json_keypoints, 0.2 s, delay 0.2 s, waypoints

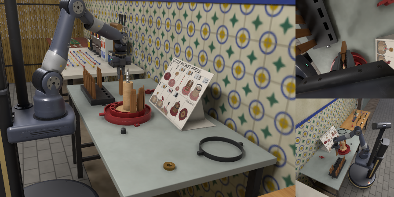R 478 172 166, 0 1 -100, 100 0 0, 13. Base. Camera -17 -1335 587, 38 86 -33, 92 -40 3
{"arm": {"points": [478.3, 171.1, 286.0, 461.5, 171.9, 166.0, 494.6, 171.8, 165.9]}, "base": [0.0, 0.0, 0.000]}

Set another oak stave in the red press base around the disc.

{"arm": {"points": [533.7, 38.1, 305.6, 520.2, 38.5, 185.6, 547.3, 38.3, 185.6]}, "base": [0.0, 0.1, 0.000]}
